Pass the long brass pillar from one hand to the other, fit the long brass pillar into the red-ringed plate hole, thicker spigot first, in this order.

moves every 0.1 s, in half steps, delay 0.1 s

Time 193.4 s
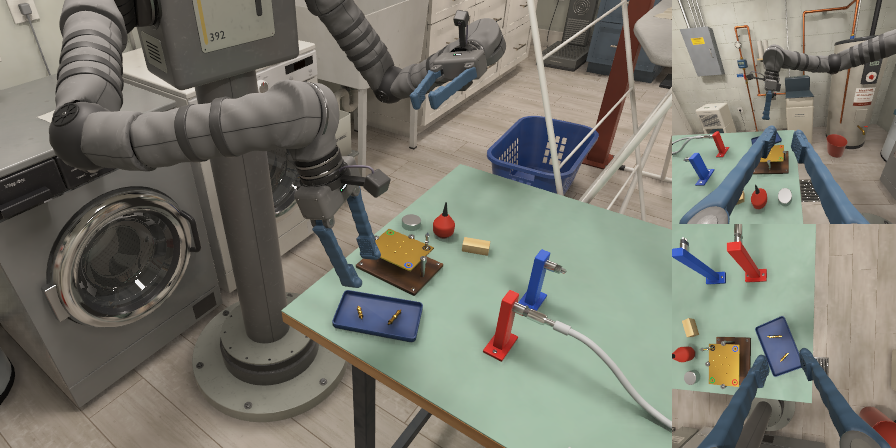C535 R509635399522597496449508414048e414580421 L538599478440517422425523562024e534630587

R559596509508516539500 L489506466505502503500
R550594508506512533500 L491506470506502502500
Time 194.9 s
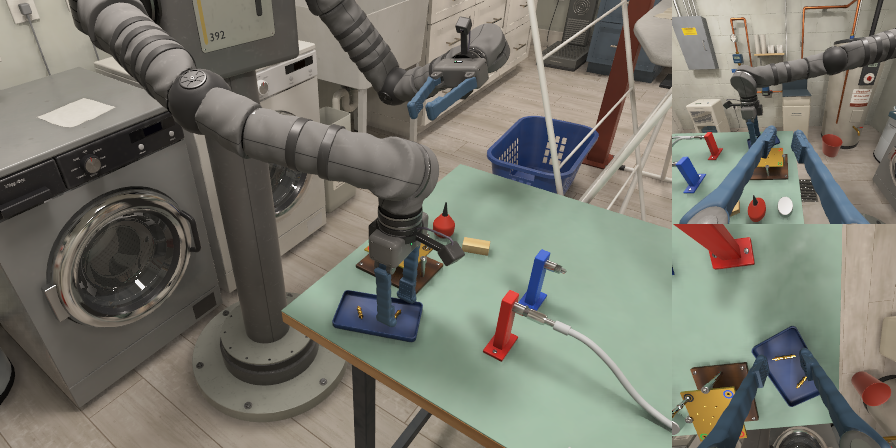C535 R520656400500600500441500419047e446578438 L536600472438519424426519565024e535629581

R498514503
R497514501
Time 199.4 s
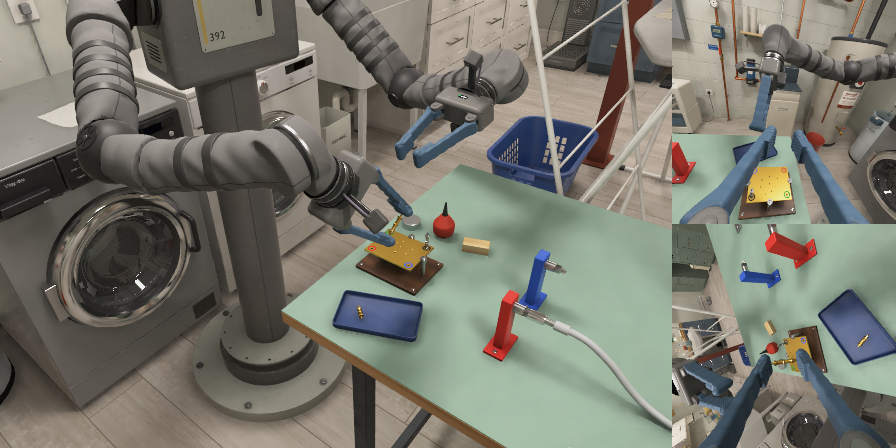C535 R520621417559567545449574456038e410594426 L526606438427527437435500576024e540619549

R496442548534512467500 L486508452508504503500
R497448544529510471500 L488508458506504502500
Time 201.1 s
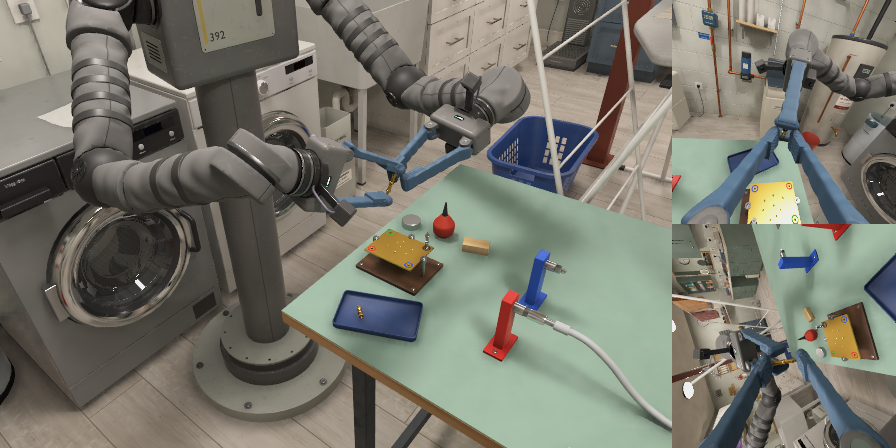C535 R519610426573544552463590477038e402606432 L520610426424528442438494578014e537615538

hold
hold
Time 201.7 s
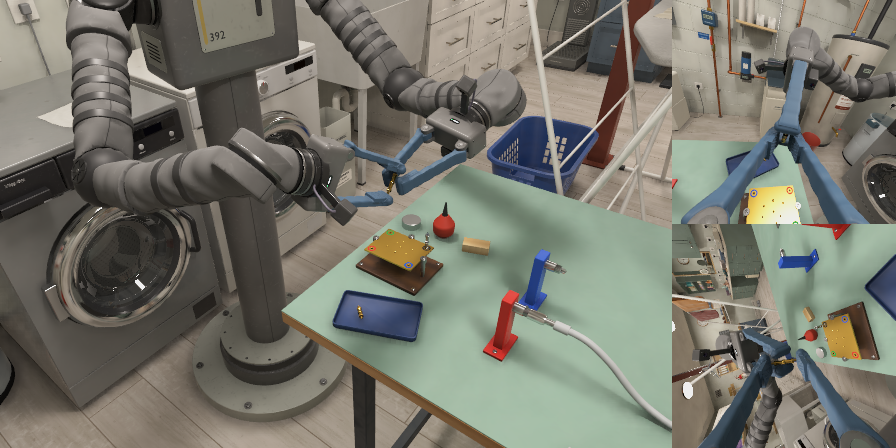C535 R519610426574544552463590477038e402606432 L519610425424528441438495578014e536615537

hold
hold
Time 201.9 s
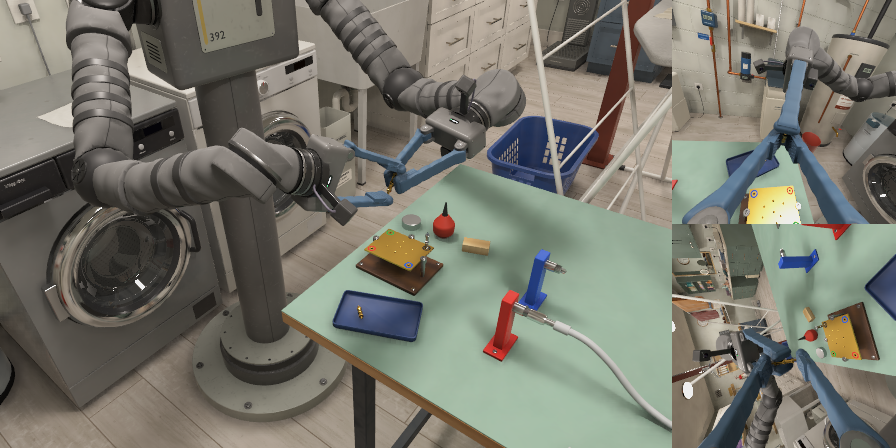C535 R519610426574544552463590477038e402606432 L519610425424528441438495578005e536615537

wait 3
R500500500500500500514
hold
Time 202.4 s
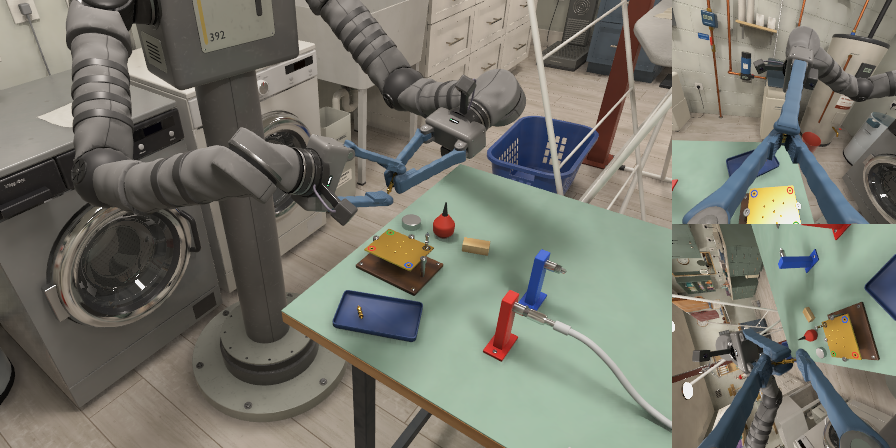C535 R519610426574544552463590477038e402606432 L519610425424529441438495578005e536615537

hold
hold
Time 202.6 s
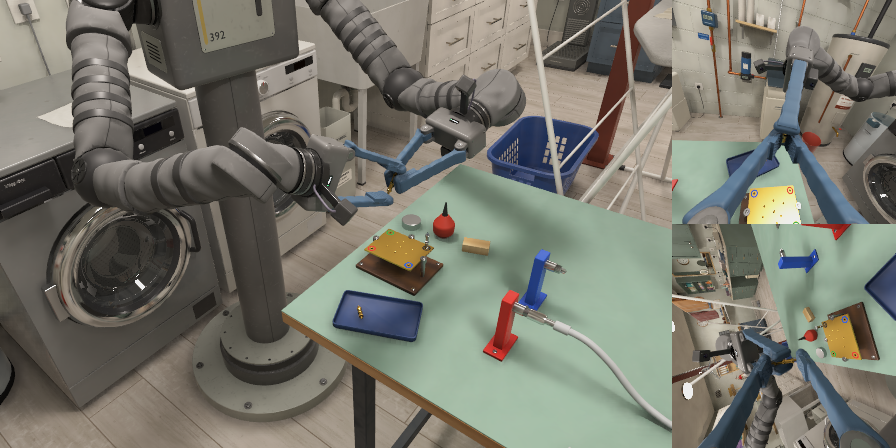C535 R519610426574544552463590477051e402606432 L519610425424528441438495578005e536615537

hold
hold
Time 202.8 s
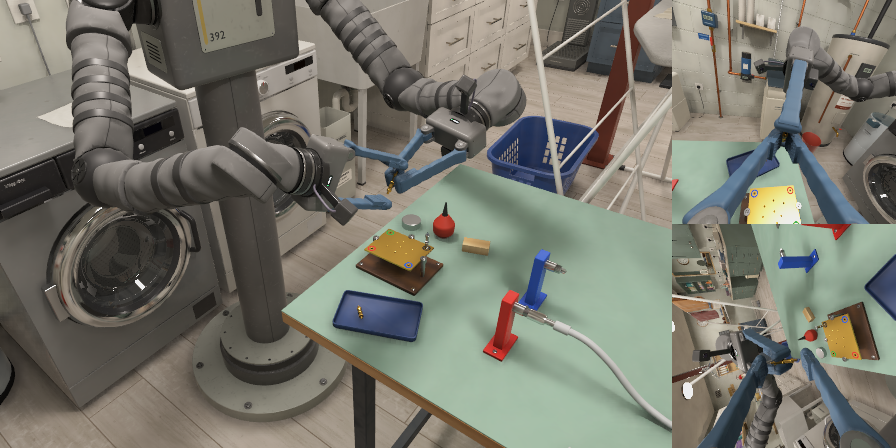C535 R519610426574544552463590477052e402606432 L519610425424528441438495578004e536615537

R490496493
R473488482
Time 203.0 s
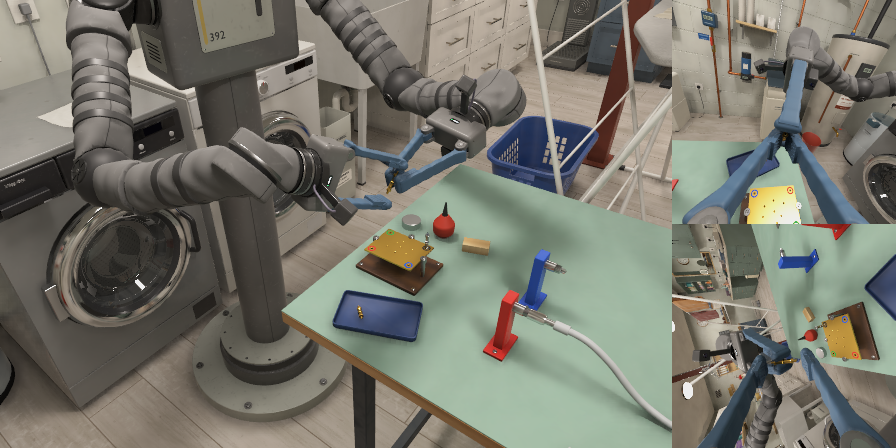C535 R519610426574544552463590477052e402606432 L519610425424528441438495578004e536615537

R456484473508498498518 L498506503502500497500
R444488469523494498500 L493516507504498493500
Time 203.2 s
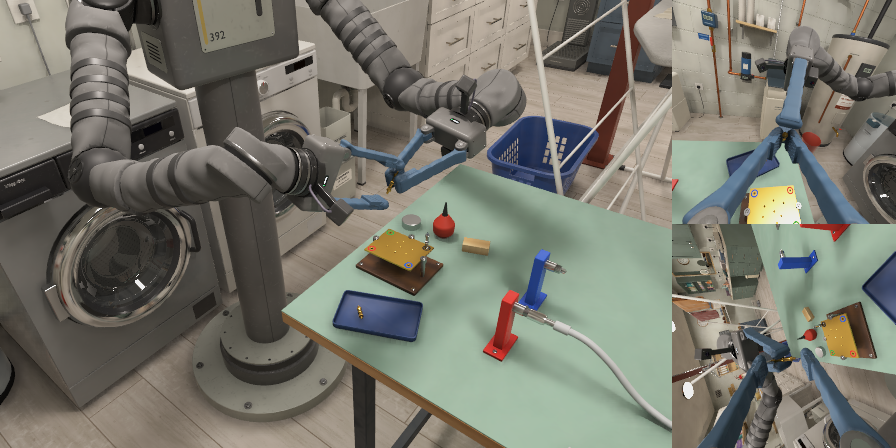C535 R516609423574543552463590477052e400605431 L519610425424529441438495578004e536615537

R443502474537488499500 L486536517509498487500
R445516477544486499500 L475560529515498478500
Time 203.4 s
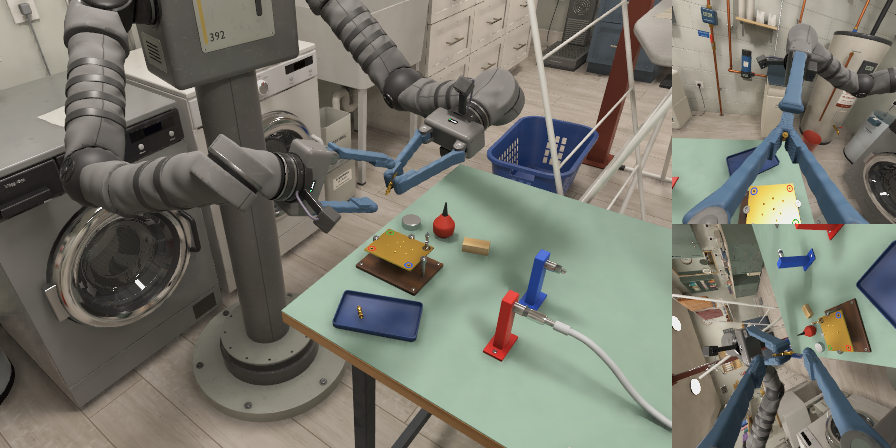C535 R511608421572538557464592484070e398605430 L518612426426532441437496577004e536616539

R448528484547484498500 L468582536520498470500
R452538489548484496500 L466598540524498465500e500522539
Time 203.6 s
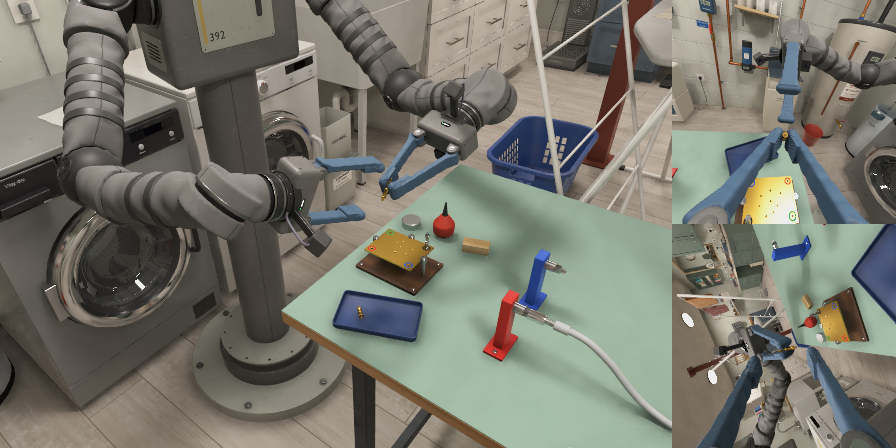C535 R507610420570530565465594495070e398605430 L516619429429540442436497577004e537618542

R455542491547484498500 L471604536525498464500e501516530
R461540493543484498500 L480604530525498464500e501510520
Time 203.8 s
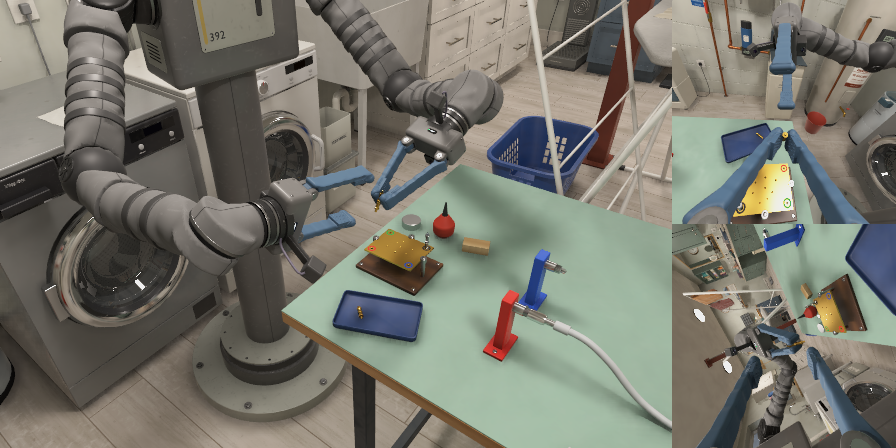C535 R503614419567520571466594506070e399605430 L513627432434551445435498576004e537619545

R468532493534488499500 L488596521521498469500
R477524494526492498500 L494582513517500475500
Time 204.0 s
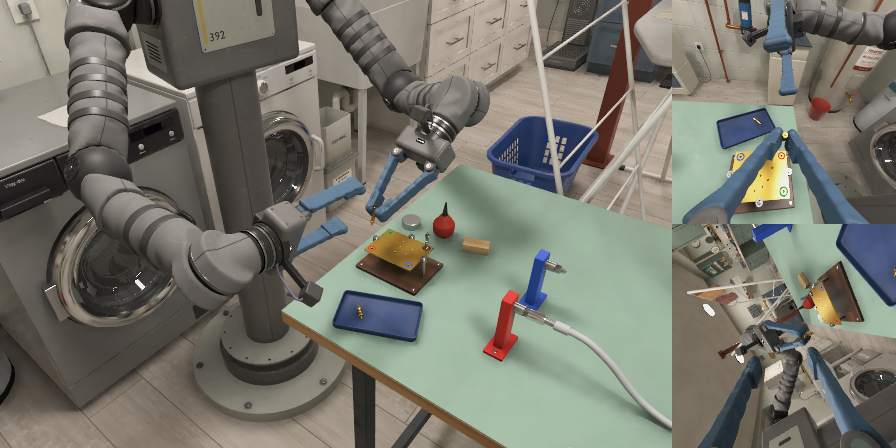C535 R500617418564511576466593515070e402604430 L512635434440561448434499576004e537620547

R485514497516494498500 L498566506511500483500
L501546503
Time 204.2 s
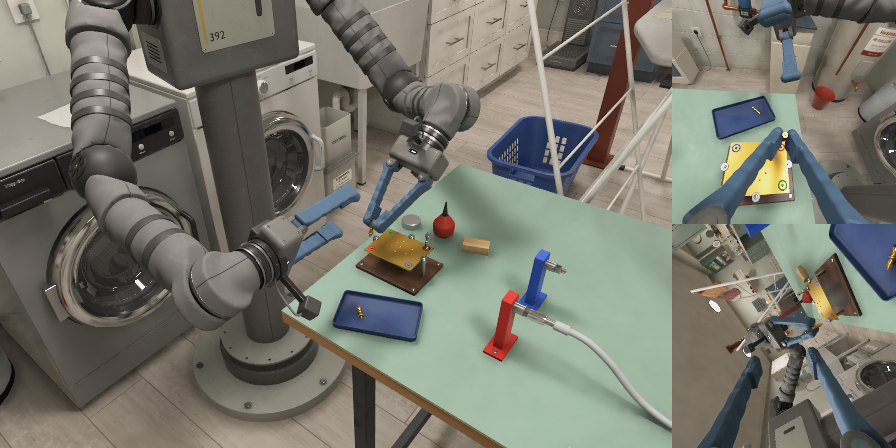C535 R499618418563506577466592520070e403604430 L512641435443566451435500576004e537620547

L500530500
hold
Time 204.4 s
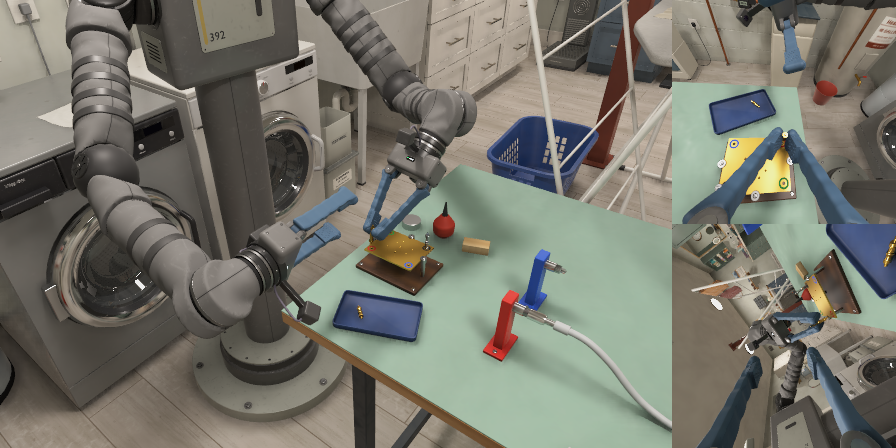C535 R498618418562505578467592521070e404604430 L512644435444567451434500576004e537620547

hold
hold
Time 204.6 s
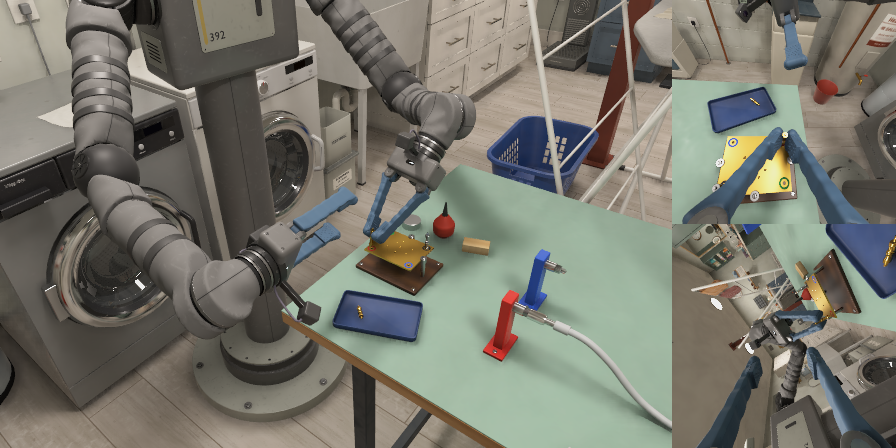C535 R498619418562505578466592521070e404604430 L512645435444567451434501576004e536621547

hold
L500500500507500493500
L500502500513500485500
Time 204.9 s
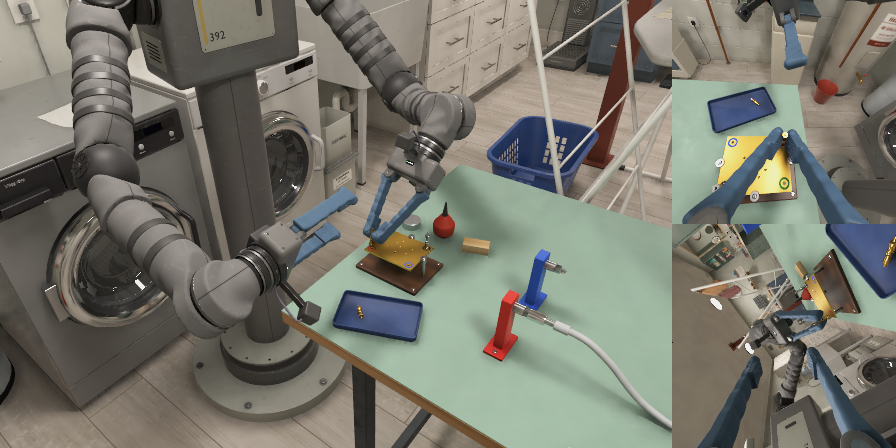C535 R498619418562505578466592521070e404604430 L512645435445568452434500576004e537620547

L501502498518500481500
L500504500515500481500
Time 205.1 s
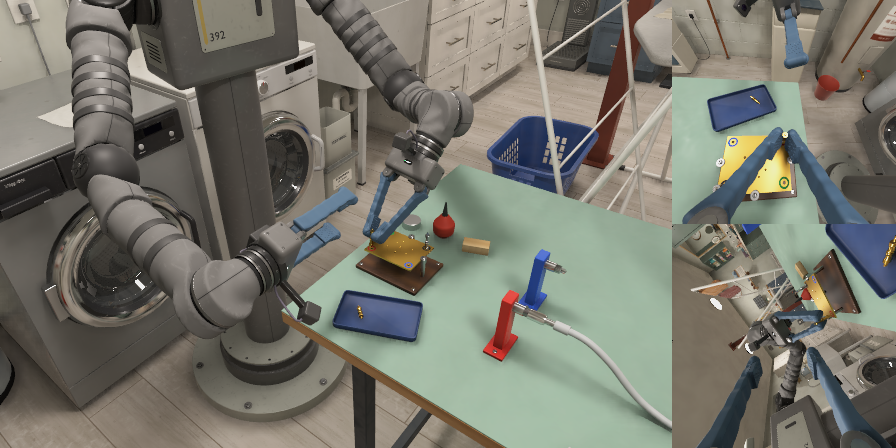C535 R498619418562505578466592521070e404604430 L512645435449573455435501576004e538618545

L503502499512500486500
hold
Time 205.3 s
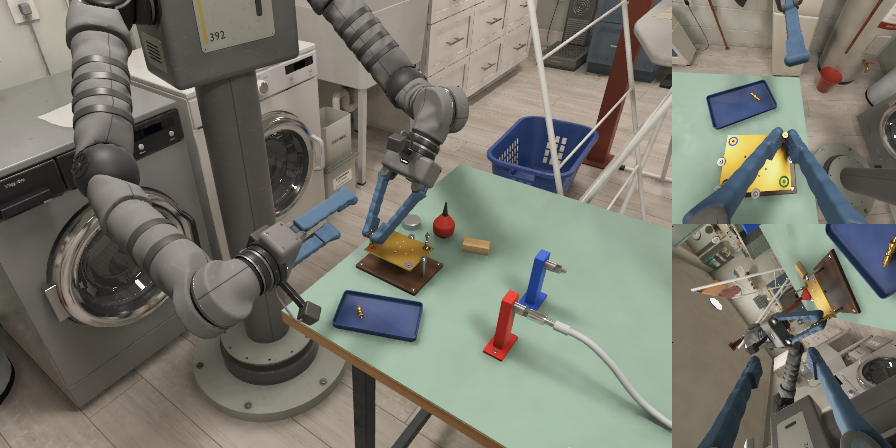C535 R498619418562505578466592521070e404604430 L512645435452577458434501576004e539616543

hold
hold
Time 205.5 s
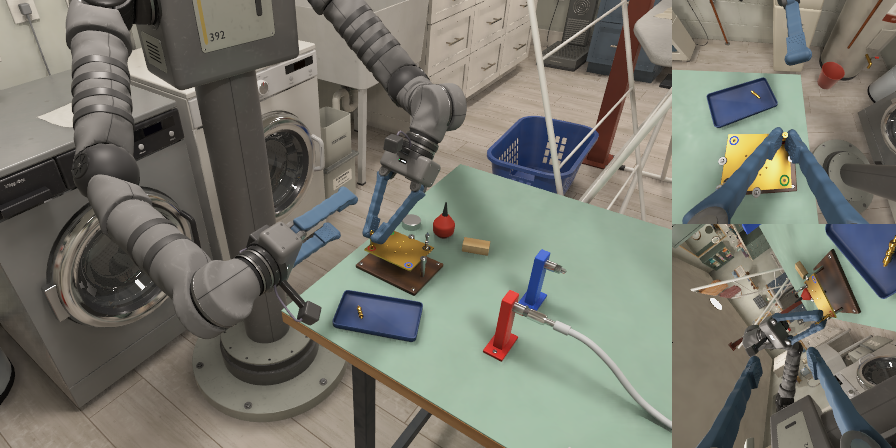C535 R498619418562505578466592521070e404604430 L512646435453578459435501576004e540615543

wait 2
L497502501
hold
L497504501
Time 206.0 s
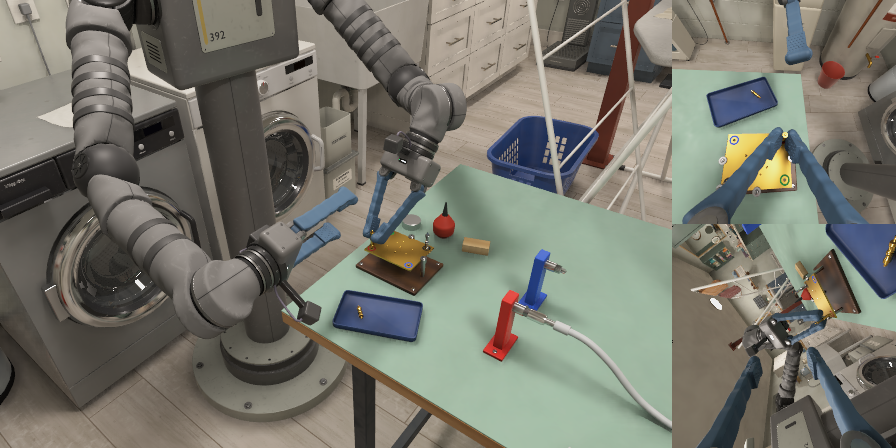C535 R498618418562505578466592521070e404604430 L512646435453578459435501576004e539615543

L500506500
L500506500
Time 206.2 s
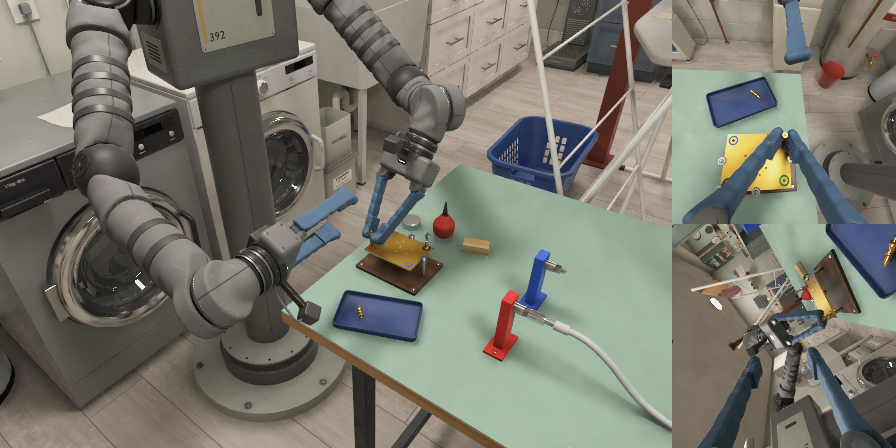C535 R498619418562505578466592521070e404604430 L512646435453578459435501576004e539616543

L500508500
L500510500
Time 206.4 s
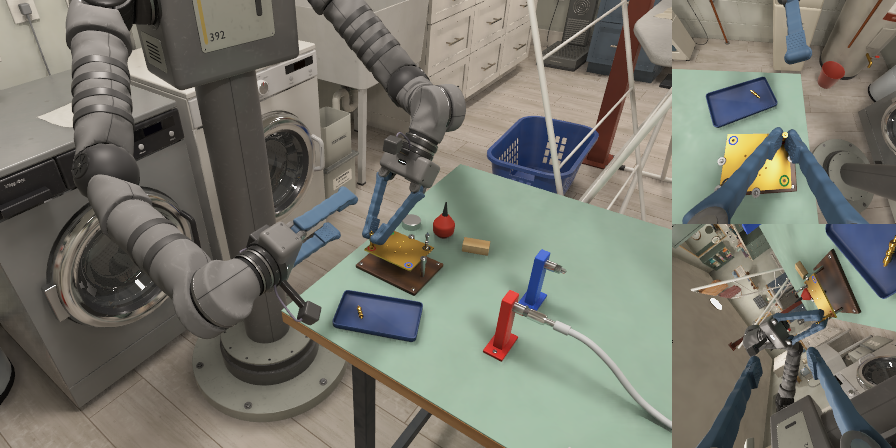C535 R498618418562505578466592521070e404604430 L512646435453578459435501576004e539616543

L500510500
L498508499
